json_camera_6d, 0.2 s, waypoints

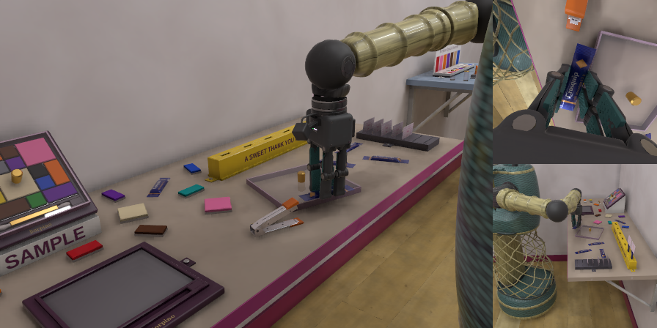R 158 40 825, 5 93 36, -37 -32 87, 26. Base. Camera 388, -5 -93 -35
{"arm": {"position": [0.158, 0.040, 0.825], "rotation": [-0.929, 0.174, -0.327, -0.367, -0.322, 0.873], "gripper": 0.026}, "base": [0.000, 0.000, 0.000]}

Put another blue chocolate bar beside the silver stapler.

{"arm": {"position": [0.164, 0.057, 0.824], "rotation": [-0.910, 0.188, -0.370, -0.413, -0.307, 0.857], "gripper": 0.024}, "base": [0.000, 0.000, 0.000]}
